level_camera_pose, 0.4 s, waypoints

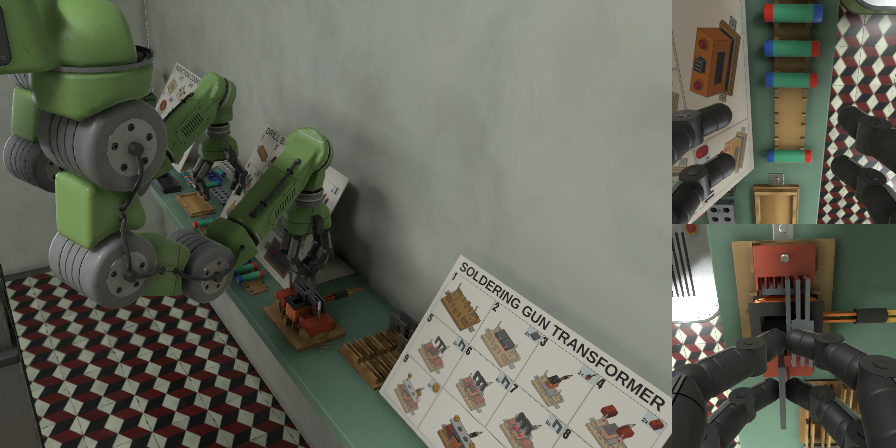R -26 638 1015, 1 100 0, 85 -1 52, 0, tips 18 -5 146, 18 8 146, -18 7 146, -18 -10 147. L -258 632 1348, 0 100 0, -86 0 -51, 66, tips 18 41 146, 18 -41 146, -18 -41 146, -18 41 147. Base. Camera 787, 3 47 88, 100 -6 0
R494659504501600500585499552000t500500500i500500500m500500500r500500500 L436658587500600500414500449066t500500500i500500500m500500500r500500500 B500500500

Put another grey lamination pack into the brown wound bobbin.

R492663504500600500585500552000t500503498i500497499m500495498r500506497 Li500499500
